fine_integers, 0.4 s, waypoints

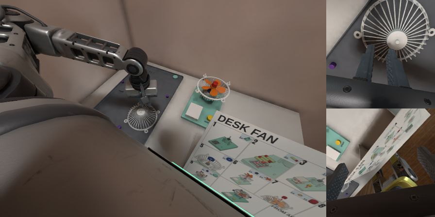R 325 -270 456, 0 0 -100, -58 -82 0, 110. L 298 254 109, 0 0 -100, -57 82 0, 20. Base. Head 32 57. Camera 99 37 508, 46 29 -84, 53 -85 0
32510,-27005,45594,-29909,9536,-13,11000,29782,25389,10859,-9446,29942,-72,2013,0,0,0,5596,9973

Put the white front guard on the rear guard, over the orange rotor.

32521,-27041,45587,-29917,9538,-25,11000,27425,27392,9770,-9578,29938,-9,2013,0,-1,-1,5596,9970
